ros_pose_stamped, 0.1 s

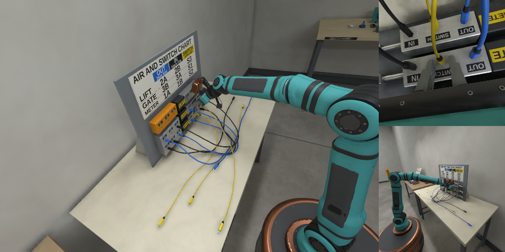R 749 -424 150, 74 -13 -66, 17 99 0, 27. Camera 409 413 756, 34 -68 -65, -93 -34 -13
pose: {position: {x: 0.7490, y: -0.4239, z: 0.1502}, orientation: {x: 0.075, y: 0.908, z: -0.035, w: 0.410}}
gripper: {position: 0.0265}

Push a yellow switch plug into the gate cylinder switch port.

pose: {position: {x: 0.7477, y: -0.4230, z: 0.1508}, orientation: {x: 0.078, y: 0.907, z: -0.036, w: 0.412}}
gripper: {position: 0.0227}
